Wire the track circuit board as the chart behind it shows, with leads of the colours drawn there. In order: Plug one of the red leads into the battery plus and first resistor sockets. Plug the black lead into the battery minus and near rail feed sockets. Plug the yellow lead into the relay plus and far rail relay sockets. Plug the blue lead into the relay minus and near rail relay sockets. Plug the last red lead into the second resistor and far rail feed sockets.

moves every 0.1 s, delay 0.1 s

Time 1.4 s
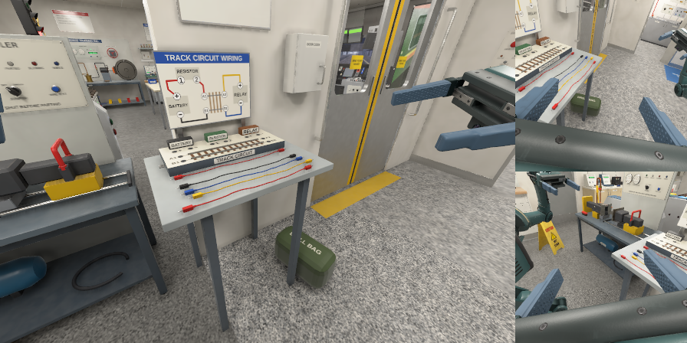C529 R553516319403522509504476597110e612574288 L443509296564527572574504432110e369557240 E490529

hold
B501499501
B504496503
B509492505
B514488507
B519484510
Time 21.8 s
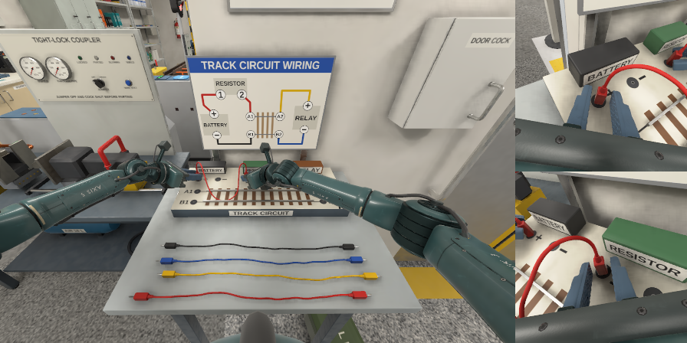C537 R489609391445554564576500565026e574570305 L446607391553554565577500436026e391564286 E500537

R511482486499498497500 L493487490499502503500
R514478481497496493500e523478501 L491484487497504508500
R516477477495495488500 L489483483494506512500
R516479474493494486500 L490483481493507514500
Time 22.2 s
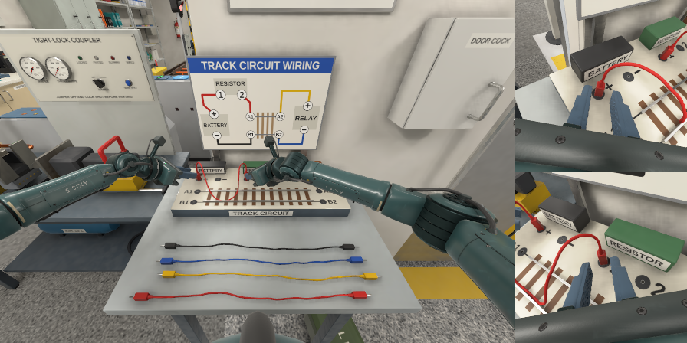C537 R494602385447560560573497568026e581566304 L443602387551560561574504433026e387561285 E500537

R517482471492493485500 L492485479493507515500
R518483470492492484500 L493486478493507515500
R519485468492492484500 L495488476492507515500
R519488468492493485500 L496490475492507515500
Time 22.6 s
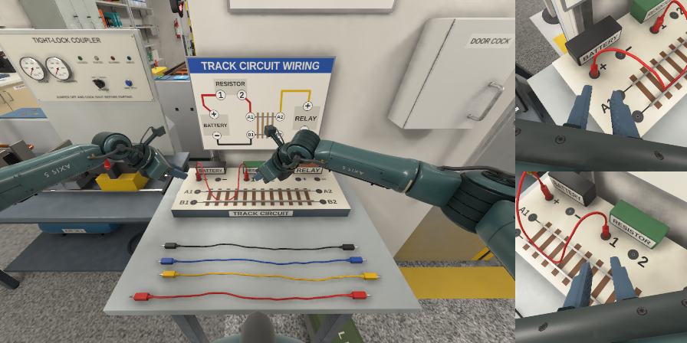C537 R502594372457576548564488576026e588555305 L440595377542577549565512425026e384552283 E500537

R521490468492493485500 L497491474493507516500
R522492468492493484500 L498493473493507516500
R523493467492493484500 L500495472493507515500
R524495467492493484500 L501497472492507515500
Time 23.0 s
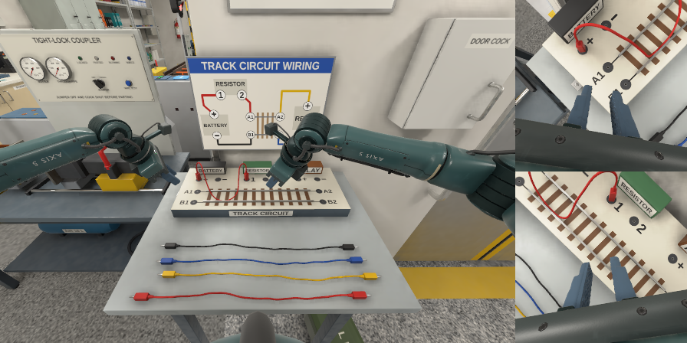C537 R511590358472589536553483583026e593546304 L439592365527589536553518417026e383546283 E500537

R526497468492493484500 L501499472492507515500
R527498469492493485500 L502499472493507515500
R527499470492492485500 L502501472493507515500
R529501471492493484500e502494498 L503503473492507515500e507490508
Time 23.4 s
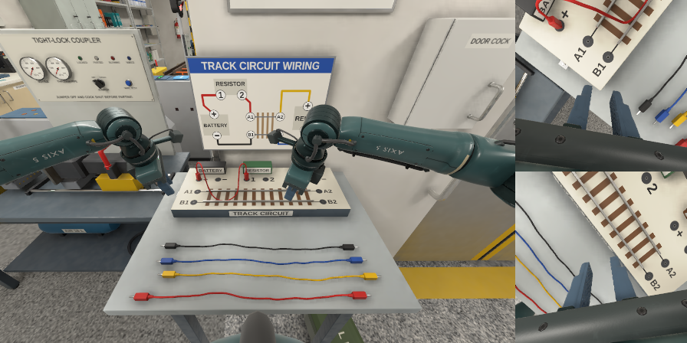C537 R524589343493597522538482591026e598539301 L440592351506597523537519409026e384541285 E500537

R531503472492493484500e507489495 L504504473492507515500
R532505474492493485500 L504506474493507515500
R533507477492493485500 L504508474493508515500
R533509480492493484500 L505509475492507515500
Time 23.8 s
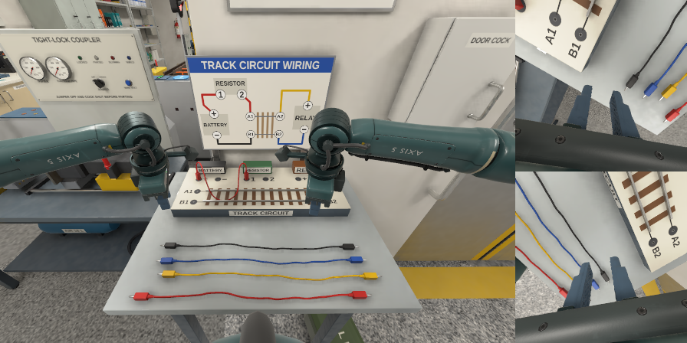C537 R536590333511599513526485595026e600536300 L441593341488598514525516405026e387539288 E500537

R534513483493493484500 L506511477492507516500
R534516487493493484500 L506513479493507516500
R532521492492494485500e501500500 L505516481493507515500e522499516
R528524498493494485500e494495504 L505519485493507515500e523496517
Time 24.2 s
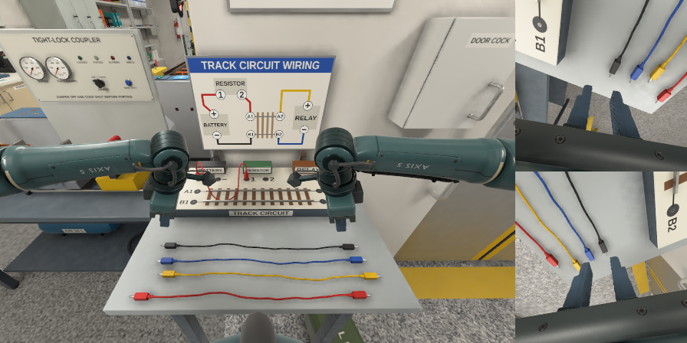C537 R553597326535593504512492599026e603536298 L443600330464593505509509401026e396539296 E500537

R521526503493494485500e488499508 L504520492493507514500e527496519
R514525506494494487500e484506511 L503519497494506512500e526495516
R506520505496495491500e485506510 L501514500496504509500e522495512
R502512504498497495500e488501507 L500508502498503506500e513497507
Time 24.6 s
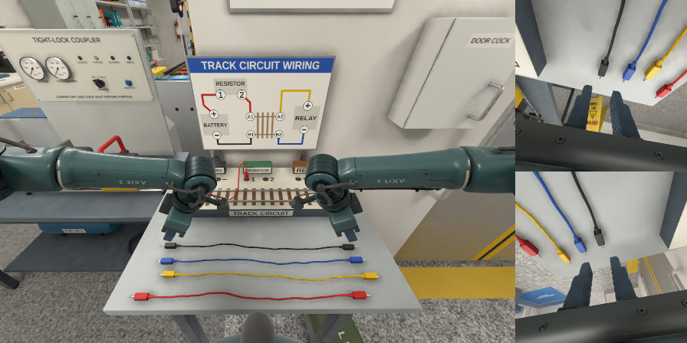C537 R559607328551586500503499600026e599537300 L445607328449586501500501400026e405537302 E500537

R500505502499499498500e493499504 Le506498503
L500501500
R499500500500500500500
hold
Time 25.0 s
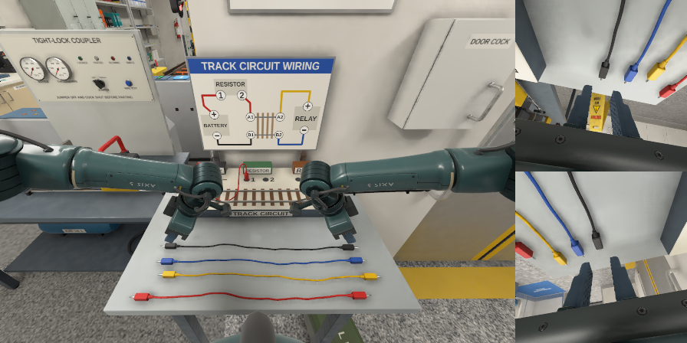C537 R560609329554584499501500600026e595537303 L445609328446584501498500400026e408537304 E500537

R500501500 L500501500
R502505500 L498505500
R504509499 L496509500499500500500
R505514499 L494514500
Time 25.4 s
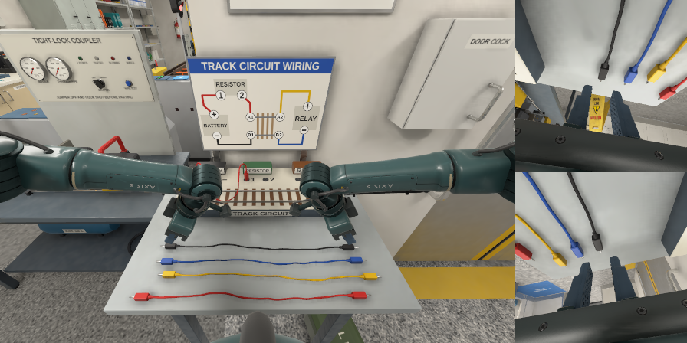C537 R560611329554584499501500600026e596538303 L444610328446584501498500400026e408537304 E500537

R505518499 L494517499
R504519500 L495519499500499500500
R504518500 L496518500
R503515500500500499500 L497516500
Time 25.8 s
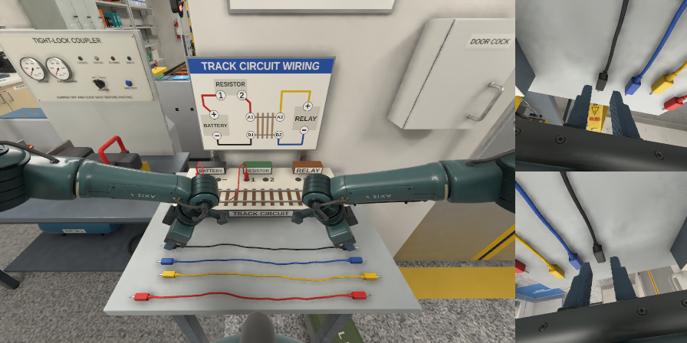C537 R562618328554584499501500600026e596541302 L442618328446584500499499400026e408541304 E500537

R502512500 L498512500
R501508500 L499508500
R500505500 L500505500
hold
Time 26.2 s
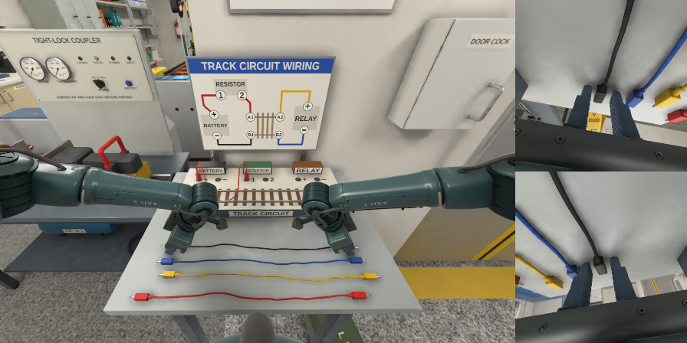C537 R563623328555584499501500600026e595544303 L441622328446584500499499400026e408544304 E500537

hold
R500502500500500501474 L500501500500500500474
hold
hold
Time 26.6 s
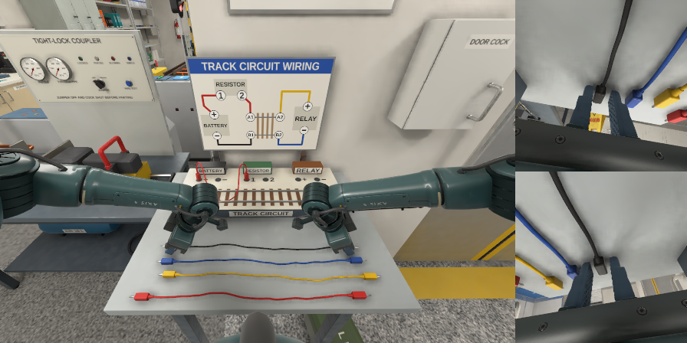C537 R563623328554584500501500600019e595544303 L441622328446584500499499400017e408544304 E500537

hold
hold
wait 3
R498494501500500501500 L500498501500500499500
R495485501501501503500 L501494502501500497500
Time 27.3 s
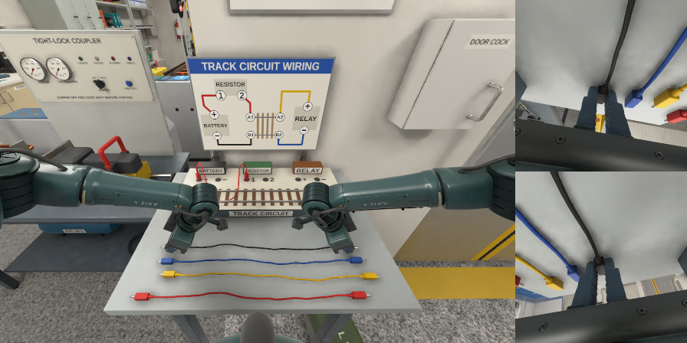C537 R563623328554584499501500600012e596544303 L441622328446584500499499400012e408544304 E500537

R487474501504504507500 L503487502503498492500
R479467501507507511500 L505483502504496487500
R471466503508508514500 L505482503505495485500
R466469504509508515500 L505482504505495484500
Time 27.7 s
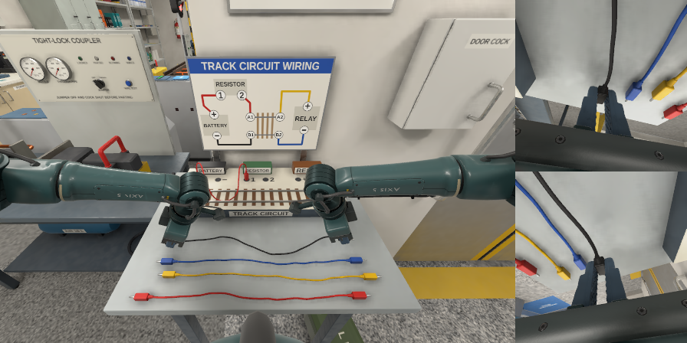C537 R556611329543590502509493599012e598540301 L443617329458591502503504400012e403541301 E500537

R462474506509509515500 L505482505504495484500
R459478508508508515500 L504481507505495484500
R458480511508508514500e489493506 L503482508505495484500
R457482513509508515500e486495507 L503482509505495484500
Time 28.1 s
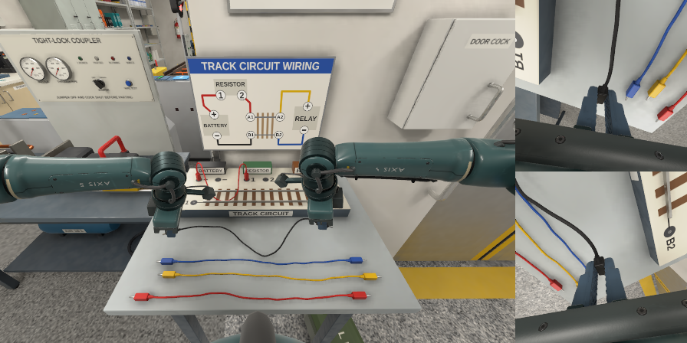C537 R539600332523597510523484596012e597536301 L444608332480598507513510401012e393538293 E500537

R456485515509508515500e487499507 L503482509505495484500
R456488517508508515500e484500508 L502482511505495484500
R457490519508508515500 L501484512504495485500
R458491521509508515500 L501485513504495485500
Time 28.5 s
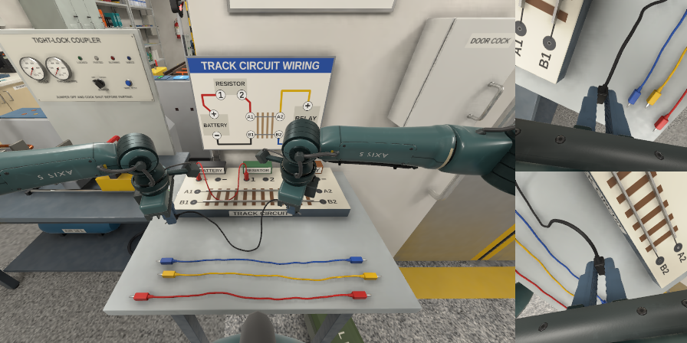C537 R520593338504598521539480590012e591534305 L445600336503599514523513403012e385537285 E500537

R459493523509509515500 L500485515505495484500
R460495526509508514500 L499487516505495484500e489501485
R460497528509508514500 L498489517505495484500e491502487
R461498529509508515500 L498490519505495484500e492504488
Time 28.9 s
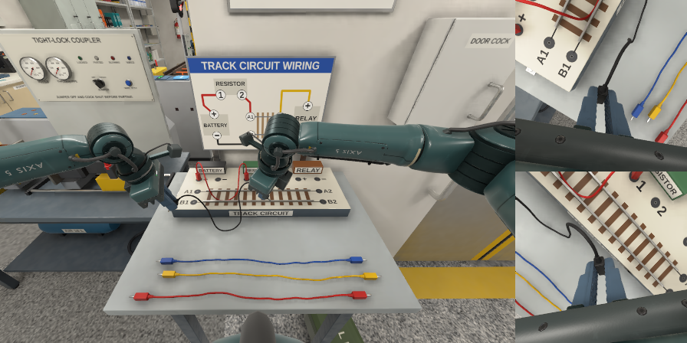C537 R500591350484592535557479580012e580538309 L445593344527593523535512407012e378539277 E500537

R463499531509508515500 L498494520505495484500
R465501532509508515500 L498497520505495485500
R466503533509508515500 L499502520505495485500
R467505534509509515500 L501507519505495484500
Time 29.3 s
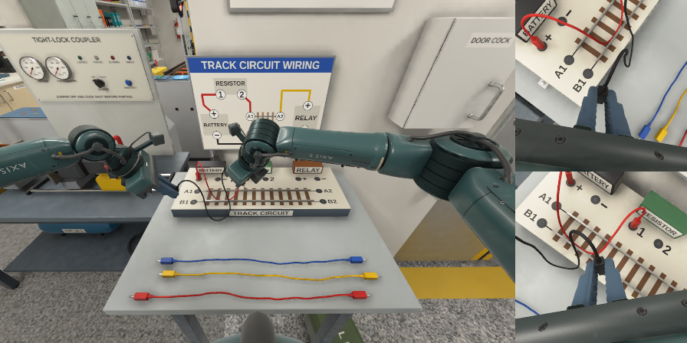C537 R486590362471583547568483571012e574542311 L445591351544584531543510410012e377541274 E500537

R469507536510509514500 L503510517505495484500
R472509536510508514500 L504512515506495484500
R474512535509508515500 L506514513506495484500
R476515535509508514500 L508514511505495485500
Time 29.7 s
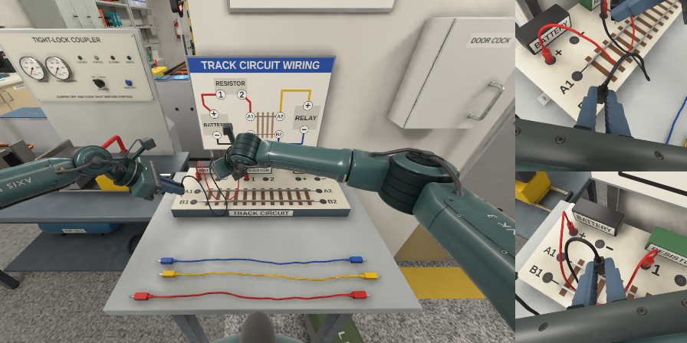C537 R472593377462569562580491560012e563550312 L446596359560569541552506415012e376547272 E500537

R479519532508508512500 L509513509504496487500
R484520527507506510500 L507512507504497489500
R490517518504503506500 L505509504502498493500
R496512510502501502500 L504506502
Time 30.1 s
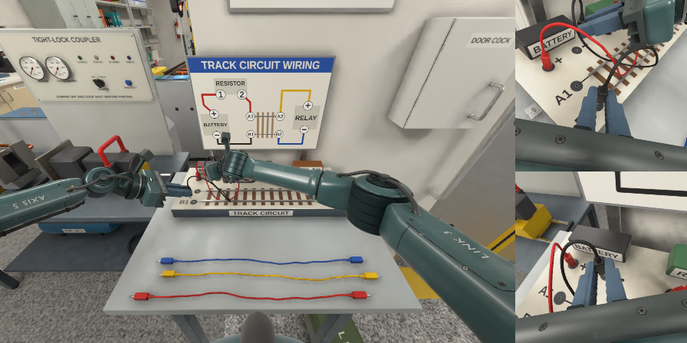C537 R464601390457555572586500551012e551560310 L449601362569554548557501418012e376554272 E500537

R499506504 L503503501
hold
hold
hold
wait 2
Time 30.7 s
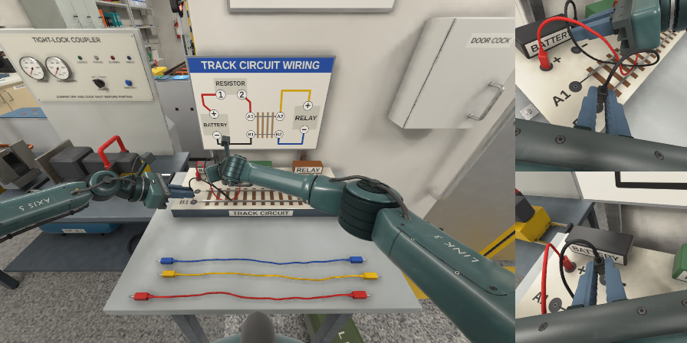C537 R463603392457554573586500551012e547562309 L450602363569554549558500418012e377555272 E500537

L500499500
hold
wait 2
R500504499 L500503499
R500507499 L500506499
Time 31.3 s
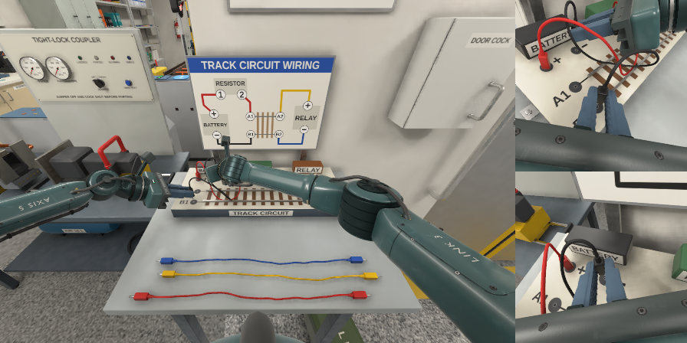C537 R463603392457554573586500551012e547562309 L450602363569554549557500418012e377555272 E500537

R499507499 L500507500
R499505500 L500505500
R500506500 L500506500
R500507500 L500507500
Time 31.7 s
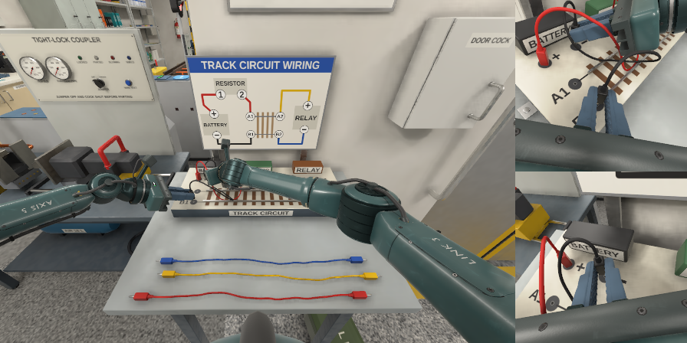C537 R463606391457554573586500551012e546564308 L450605363569554549557500418012e377557272 E500537

R500508500 L500508500
R500509500 L500509500
R500509500 L500509500
hold
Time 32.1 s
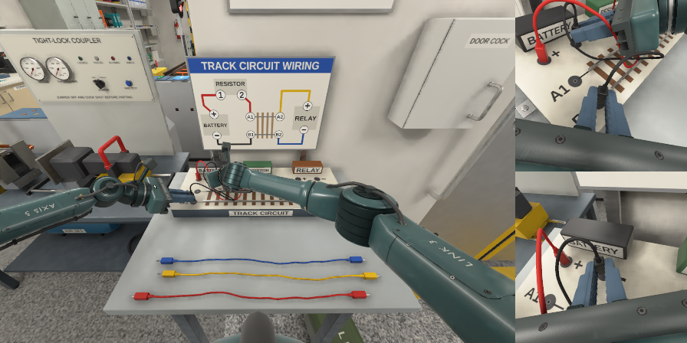C537 R463608392457553573586499551012e546565308 L449607363569553549558501418012e377558273 E500537

hold
R500509500498501499500 L500510500499500502500
R500513500497500499500 L501514500498500502500
R499516500497500499500 L501517500497500503500
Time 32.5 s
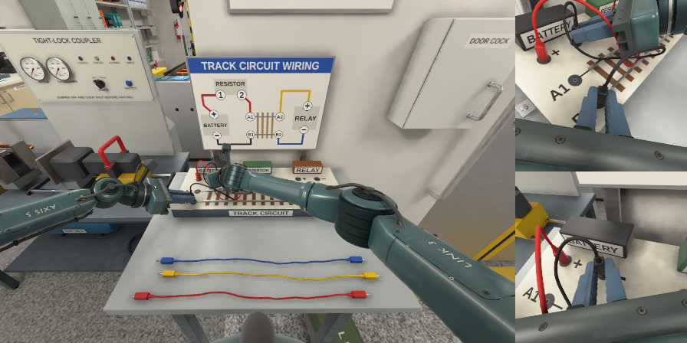C537 R463608392457553573586499551012e546566308 L449607363569553549558501418012e377558273 E500537

R499519500496500498500 L501519500
R499517500496500498500 L500517500
R499518500 L500518500497501503500
hold
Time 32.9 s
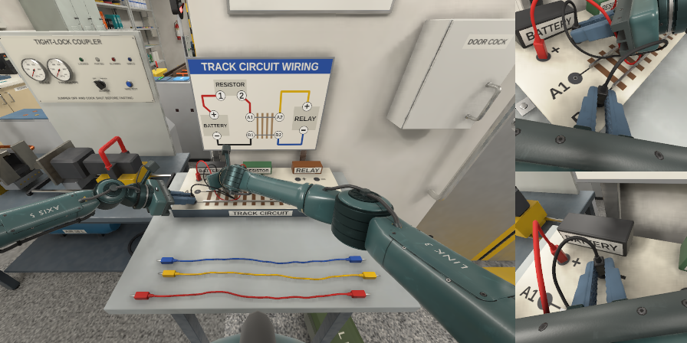C537 R462610393457554573586499551012e544566308 L449608364568554550558502419012e378559274 E500537

hold
R500513500 L500513500497501502500
R500508500497500499500 L500508500498501501500
R500503500499500500500e502496502 L500503500499500500500
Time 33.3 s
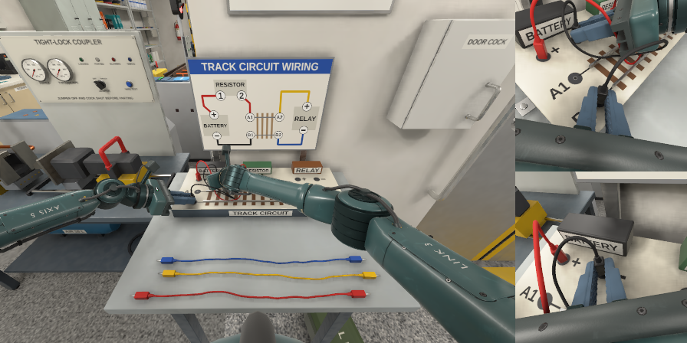C537 R462610392457554573586499551012e544566308 L449608364568554549558501418012e378559274 E500537

R500499500 L500499500
R500498500500500500500 L500498500500500500500
hold
hold
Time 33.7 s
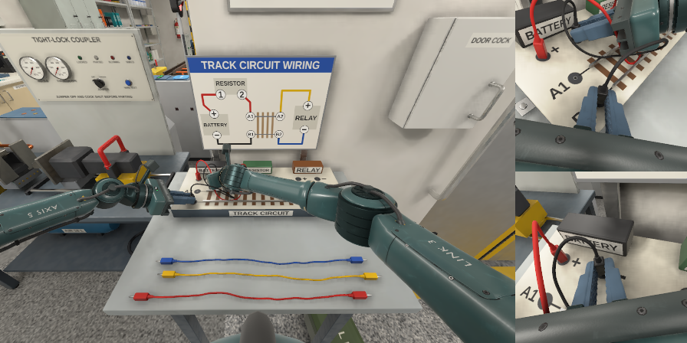C537 R463609391457554572586500551012e546565307 L450608363568554549558501418012e378558272 E500537

R500498500500500500514 L500498500500500500514
hold
L500499499
hold
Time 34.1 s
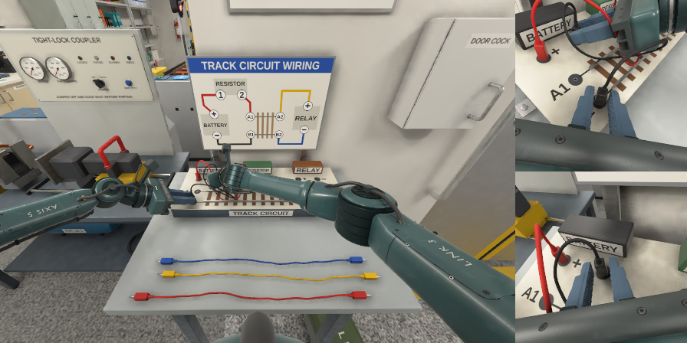C537 R463609391457554572586500551026e546564308 L450608363568554549558501418024e378558273 E500537

hold
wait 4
L500501500
hold
hold
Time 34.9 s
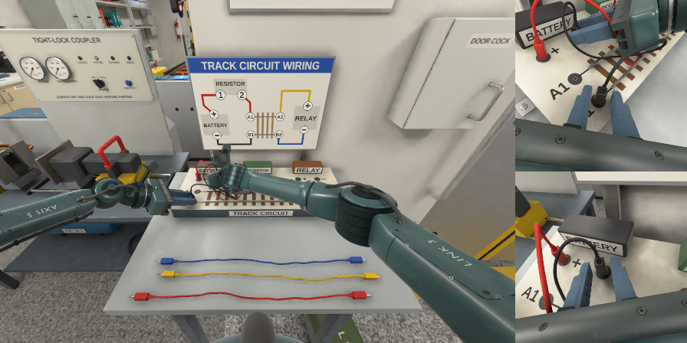C537 R463609391457554572586500551026e546565308 L450608363568554549558501418026e378558273 E500537

hold
R503494495 L498497499
R506486489 L495493496
R512477480498498496500 L491487493499501503500
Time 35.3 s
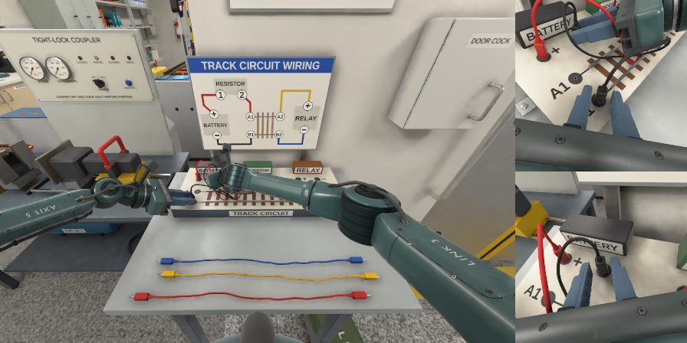C537 R464606389457554572586500551026e550564308 L449607362568554549558501418026e377557271 E500537

R516473472496496493500 L488484490498503508500
R520473467494494489500 L487483488496504512500
R523477463492492486500 L487483486495505515500
R526481461491491485500 L489484484495505516500e497479499
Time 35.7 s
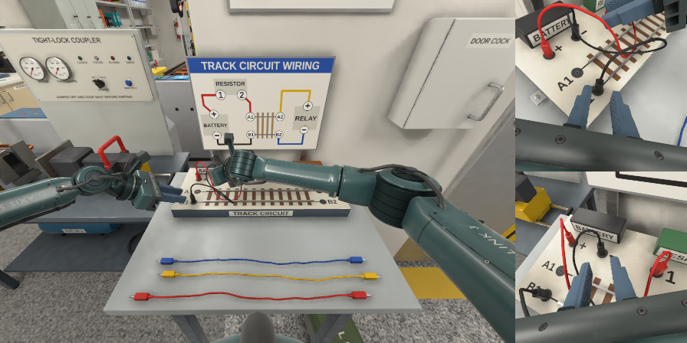C537 R471597377460564566582493557026e560557311 L444600358563565543554505416026e375552270 E500537

R528485461490491485500 L492484482495505516500
R529488461490491485500e523472499 L495485480495505516500
R531489461491491485500 L496487479495505516500
R534491461491491485500 L498489477495505516500
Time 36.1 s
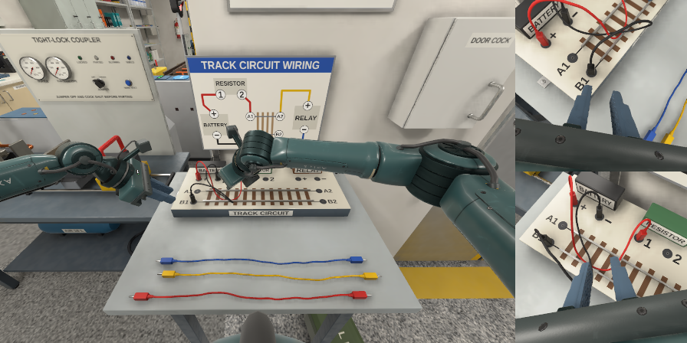C537 R485589358470581550570483569026e575542311 L441593348546583533544511411026e374542269 E500537

R535493461490492484500 L501491476495505516500
R536495462490492484500 L503494476494505516500
R537496464491491485500 L504496476494505516500e505489510
R539498465491491485500 L506497475495505516500e507489512
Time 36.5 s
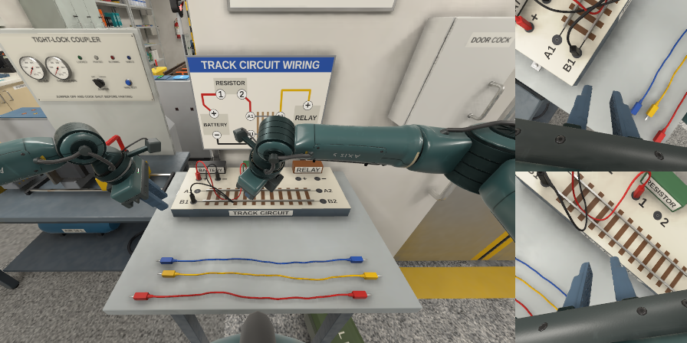C537 R501588342484592536556478580026e584536308 L442591337526594523534513407026e375539271 E500537

R540500466490492485500 L507499475495505515500e509491514
R542502467490492485500 L507503476495505515500e512492517
R543502469491491485500 L507503477495505516500
R544503470491491484500 L508504477495505516500
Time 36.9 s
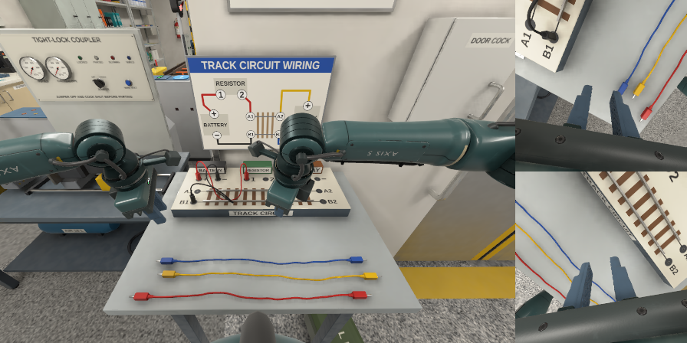C537 R517587330499597525543478588026e591532305 L444591328508598516525513404026e378535276 E500537

R545504472490492484500 L508507477495505516500
R546507474490492484500 L508510478495505516500
R547509476490492484500 L508511479494505516500
R548511479491492485500 L508513481495505516500
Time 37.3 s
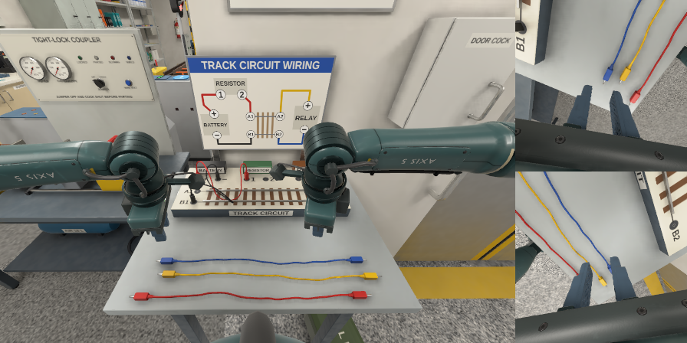C537 R536590318519597513527482595026e599531300 L448594318485598509515511402026e385533285 E500537

R547514482491492485500e519501487 L507516483495505516500
R545520484491492485500e513503490 L505517485495505515500
R542524488491492485500e508498493 L504519487495505515500
R534529492492492486500e501501500 L503520491495504515500e533501521
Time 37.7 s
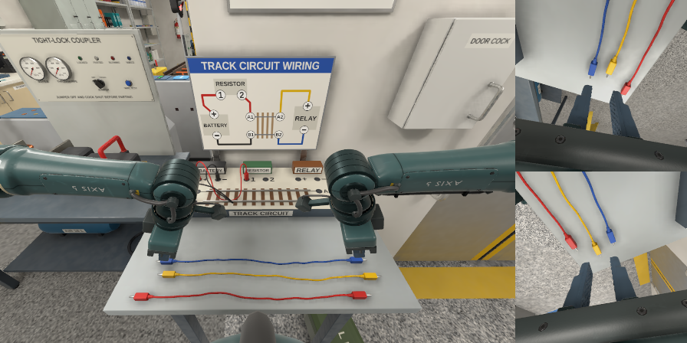C537 R556597310539592504512491599026e607532294 L450601311462593503505506400026e397534297 E500537

R524529496493493488500e495508506 L501518495496504513500e532496517
R514524498495495491500 L499513498498503509500e521497511
R506516499497497494500 L499509499498502505500
R501508500 L499504500499501502500
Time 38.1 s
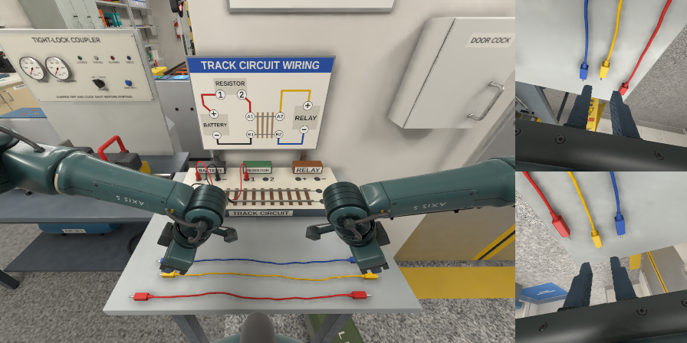C537 R566608309553585500502499600026e606534295 L450608309447585501499501400026e409534304 E500537

hold
R499500500500500500500 L500500499500500500500
hold
hold
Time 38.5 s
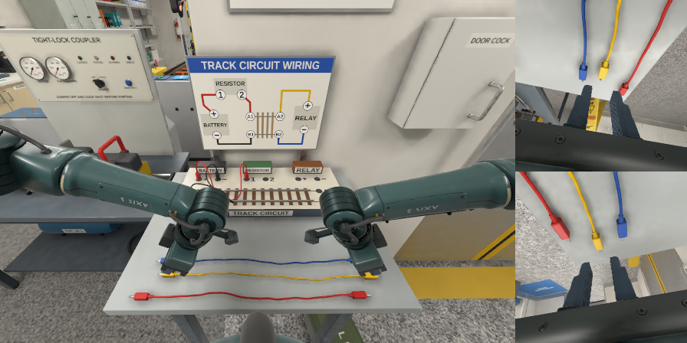C537 R565609309554584500501500600026e604535297 L450608309446584501499500400026e411534305 E500537

hold
hold
R500499500
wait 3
R502505500 L498504500
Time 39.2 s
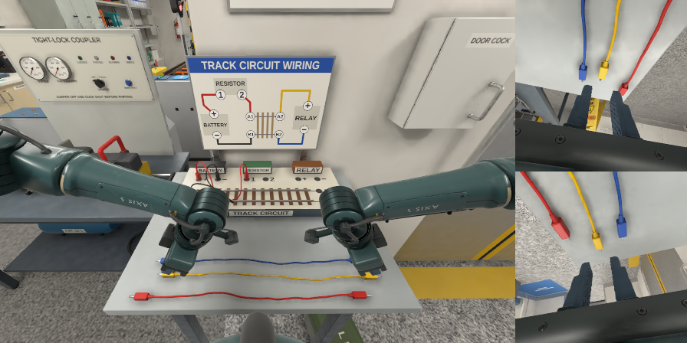C537 R565609309554584500501500600026e604535297 L450608309446584501499500400026e411534305 E500537

R504510500 L496509500
R505514500 L494514500500500501500
R505517500 L494517500
R505519499499501500500 L495519500
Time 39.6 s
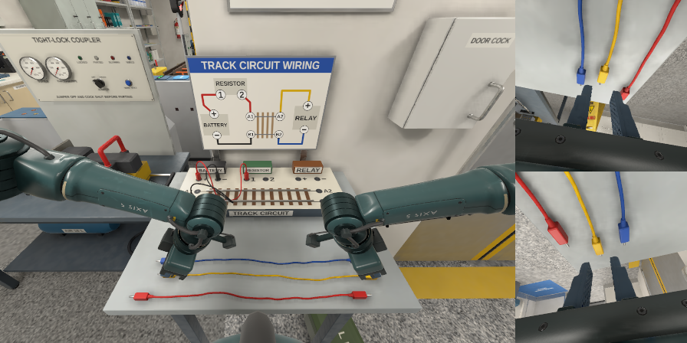C537 R567613309554584500501500600026e605537296 L448613309445584501499500400026e410536305 E500537

R504518499 L496518500
R503515500500500500500 L497515500
R502512500 L498512500
R501508500 L499509500
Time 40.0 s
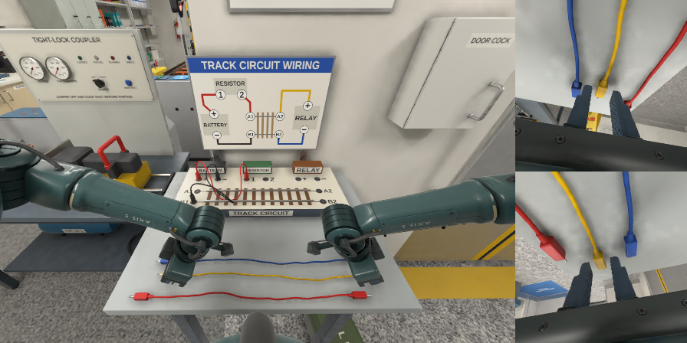C537 R569621309554584499502500600026e605541296 L447620309445584501499500400026e410540305 E500537

R500505500 L500505500
L500502500
R500501500
R500501500500500500474 L500501500500500500474
hold
